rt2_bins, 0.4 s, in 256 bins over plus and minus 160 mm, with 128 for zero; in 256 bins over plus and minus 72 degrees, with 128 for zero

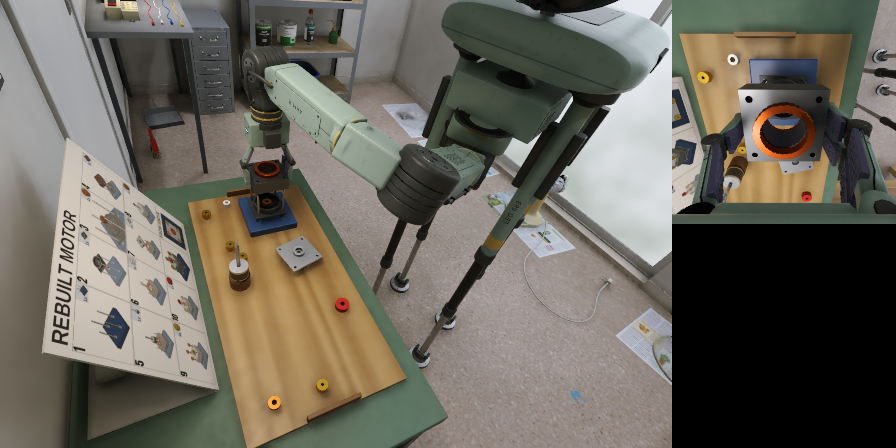R 561 -315 143, 0 0 -100, -93 37 1, 80. Base. Camera 975 207 646, -58 -42 -69, -68 72 14

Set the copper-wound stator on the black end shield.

0 128 128 120 128 128 128 111 128 128 128
